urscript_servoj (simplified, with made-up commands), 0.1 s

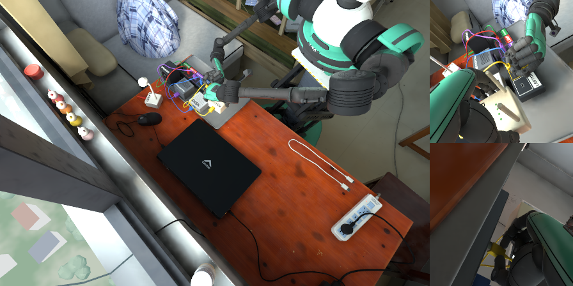R joints -5 44 -3 112 119 -37 -163, 507 -194 63, 95 27 -18, -27 96 1, 4, tips 17 33 108, 19 58 108, 7 45 62, -10 43 56, -22 42 50. L joints 121 15 -127 85 -30 34 143, 504 -74 109, -16 -5 -99, -28 96 0, 63, tips 16 -8 124, 21 -86 125, 4 -86 125, -12 -85 122, -27 -85 110. Torso joints 209. Base. Camera 771 404 878, -18 -37 -91, -87 49 -3
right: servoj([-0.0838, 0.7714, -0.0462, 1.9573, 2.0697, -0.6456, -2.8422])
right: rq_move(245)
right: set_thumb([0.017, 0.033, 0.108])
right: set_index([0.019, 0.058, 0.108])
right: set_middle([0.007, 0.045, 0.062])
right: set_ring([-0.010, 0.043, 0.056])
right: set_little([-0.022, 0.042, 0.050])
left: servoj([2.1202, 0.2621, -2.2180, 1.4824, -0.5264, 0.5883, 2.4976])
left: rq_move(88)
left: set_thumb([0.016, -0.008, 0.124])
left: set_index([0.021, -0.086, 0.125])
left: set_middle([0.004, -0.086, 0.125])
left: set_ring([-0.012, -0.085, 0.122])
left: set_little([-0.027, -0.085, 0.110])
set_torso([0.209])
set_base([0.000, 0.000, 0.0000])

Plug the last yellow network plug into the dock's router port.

right: servoj([-0.0926, 0.7684, -0.0418, 1.9602, 2.0705, -0.6469, -2.8469])
right: rq_move(255)
right: set_thumb([0.022, 0.063, 0.085])
right: set_index([0.025, 0.031, 0.083])
right: set_ring([-0.011, 0.043, 0.056])
left: servoj([2.1219, 0.2621, -2.2180, 1.4829, -0.5264, 0.5885, 2.4985])
left: rq_move(128)
left: set_thumb([0.020, -0.068, 0.101])
left: set_index([0.020, -0.050, 0.117])
left: set_middle([0.005, -0.068, 0.122])
left: set_ring([-0.012, -0.076, 0.121])
left: set_little([-0.027, -0.083, 0.110])
set_base([0.000, 0.000, -0.0003])
